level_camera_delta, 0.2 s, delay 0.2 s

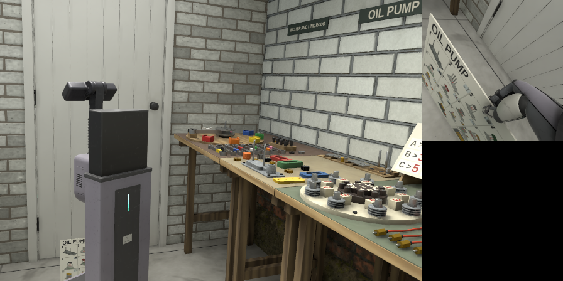R -576 909 1936, 10 96 -28, -46 29 84, 0, tips 13 33 104, 17 44 106, 4 43 104, -11 40 102. Base. Camera 1203, 1 16 99, 100 -6 0

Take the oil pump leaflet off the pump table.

R497507498t500527487i499479489m500495497r501497498
